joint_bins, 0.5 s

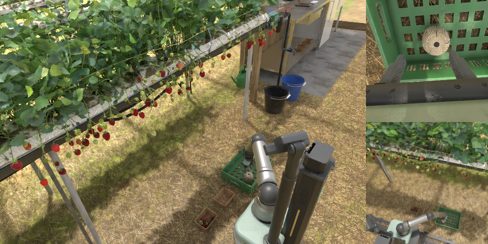R joints 53 77 0 70 0 32 -54, 402 -485 172, 0 -1 -100, 1 -100 1, 76. Torso joints 80. Camera -229 894 1781, 56 -58 -59, -75 -65 -8

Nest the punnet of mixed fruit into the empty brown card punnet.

79 107 110 190 158 89 208 69 128
